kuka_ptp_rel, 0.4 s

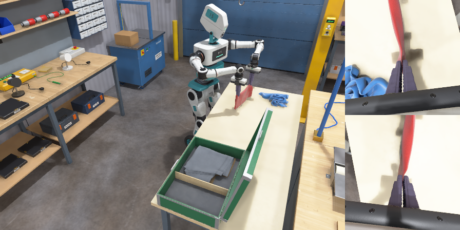R joints 88 37 -84 93 -88 90 -42, 493 -145 161, 0 11 -99, 99 15 2, 4. L joints 96 35 -95 103 -84 80 -14, 456 99 161, 3 -13 -99, -99 -15 -1, 4. Torso joints 378. Base. Camera 1583 -1857 1319, -62 54 -57, 67 74 -4

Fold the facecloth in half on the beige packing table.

R: PTP_REL {A1 0.35, A2 -2.34, A3 -0.02, A4 -9.99, A5 -0.29, A6 0.91, A7 -11.51}
R: GRIP(0.0)
L: PTP_REL {A1 -0.14, A2 -5.21, A3 0.04, A4 -5.72, A5 -0.77, A6 -0.17, A7 2.75}
L: GRIP(4.1)
